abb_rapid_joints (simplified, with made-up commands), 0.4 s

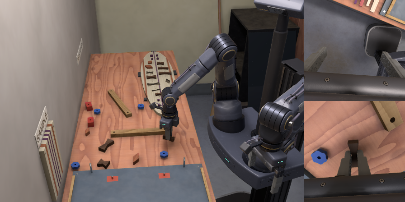R joints -62 47 -63 118 31 44 28, 386 -136 57, 0 0 -100, -71 -71 0, 11. L joints 23 -8 -1 90 -18 90 -26, 299 435 308, 0 0 -100, 0 -100 0, 110. Torso joints 532. Base. Camera 852 1043 1080, -26 -80 -54, -95 32 -2
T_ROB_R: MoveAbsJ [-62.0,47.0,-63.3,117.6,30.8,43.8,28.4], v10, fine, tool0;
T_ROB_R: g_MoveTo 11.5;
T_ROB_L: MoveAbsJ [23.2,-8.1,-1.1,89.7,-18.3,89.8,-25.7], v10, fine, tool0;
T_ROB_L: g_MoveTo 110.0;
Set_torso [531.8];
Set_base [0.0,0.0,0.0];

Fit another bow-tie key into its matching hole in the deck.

T_ROB_R: MoveAbsJ [-55.2,36.9,-70.7,119.5,20.8,44.4,12.1], v300, fine, tool0;
T_ROB_R: g_MoveTo 0.5;
T_ROB_L: MoveAbsJ [23.3,-8.0,-1.1,89.9,-18.3,89.7,-25.7], v10, fine, tool0;
Set_torso [532.7];
Set_base [0.0,-0.1,0.0];
